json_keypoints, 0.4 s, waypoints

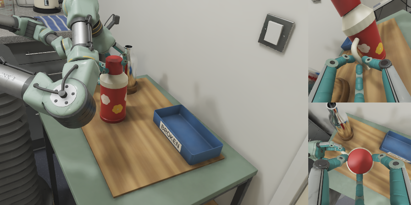R 474 -276 237, 50 18 -85, -12 -96 -27, 57, tips 0 -39 146, 35 21 147, -27 16 146. L 498 -174 107, 30 -91 -27, -95 -31 0, 17, tips 0 14 146, 17 -11 145, -13 -9 146. Base. Camera 83 -1006 622, 53 65 -54, 81 -57 11
{"right": {"points": [414.8, -297.5, 338.8, 478.9, -239.1, 247.3, 469.9, -313.0, 226.5], "thumb": [0.0, -38.6, 146.5], "index": [34.6, 20.9, 146.6], "middle": [-26.9, 15.5, 146.2]}, "left": {"points": [462.3, -64.2, 140.1, 480.5, -179.7, 107.2, 515.7, -168.2, 107.3], "thumb": [0.0, 14.4, 146.2], "index": [16.7, -10.5, 145.2], "middle": [-12.6, -8.6, 145.8]}, "base": [0.0, 0.0, 0.000]}

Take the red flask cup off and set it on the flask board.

{"right": {"points": [414.3, -297.5, 358.0, 477.5, -247.0, 264.3, 470.4, -305.2, 247.9], "thumb": [0.0, -27.5, 144.0], "index": [21.4, 12.7, 143.0], "middle": [-16.8, 9.9, 143.1]}, "left": {"points": [462.1, -64.1, 140.5, 488.3, -177.0, 107.8, 507.3, -170.8, 107.8], "thumb": [0.0, 4.4, 141.2], "index": [11.1, -5.3, 142.1], "middle": [-3.7, 0.3, 140.0]}, "base": [0.0, -0.2, 0.000]}
